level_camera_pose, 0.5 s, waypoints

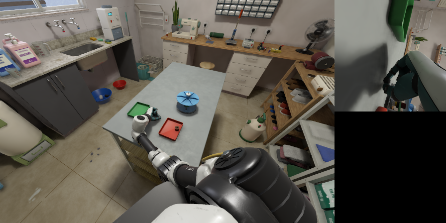R -56 639 569, 74 57 35, -43 0 90, 3, tips 15 34 124, 16 60 124, 7 44 71, -10 40 63, -21 39 57. Base. Head -38 45. Camera 1493, 1 72 70, 100 -1 0
R486660392574557535457500590003t500500500i500500500m500500500r500500500l500500500 B500500500 E500500

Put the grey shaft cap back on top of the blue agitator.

R486655392574558534458500591000t502510496i501491497m500500495r500500496l500501496
